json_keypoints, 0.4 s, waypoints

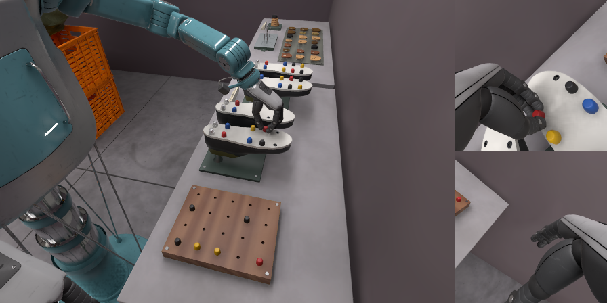R 407 -197 240, 0 0 -100, 100 0 0, 96, tips 15 -12 123, 21 106 124, 4 106 125. L 519 388 121, 0 0 -100, -100 -5 0, 8, tips 15 -34 124, 24 -57 126, 7 -56 126. Base. Camera 627 -218 586, -26 68 -68, 94 34 -1
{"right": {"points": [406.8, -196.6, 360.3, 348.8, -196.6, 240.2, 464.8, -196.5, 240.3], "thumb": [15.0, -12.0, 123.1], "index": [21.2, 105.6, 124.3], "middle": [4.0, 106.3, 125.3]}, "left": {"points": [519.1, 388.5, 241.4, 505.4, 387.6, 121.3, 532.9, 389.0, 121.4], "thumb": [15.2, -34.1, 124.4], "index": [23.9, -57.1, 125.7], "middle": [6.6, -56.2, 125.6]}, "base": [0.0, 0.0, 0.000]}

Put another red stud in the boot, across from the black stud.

{"right": {"points": [407.1, -196.5, 360.1, 349.0, -196.5, 240.1, 465.0, -196.5, 240.1]}, "left": {"points": [519.1, 388.6, 240.5, 504.0, 387.6, 120.5, 534.0, 389.2, 120.5], "thumb": [15.2, -32.9, 124.5], "index": [24.3, -59.1, 125.8], "middle": [6.6, -57.2, 125.6]}}
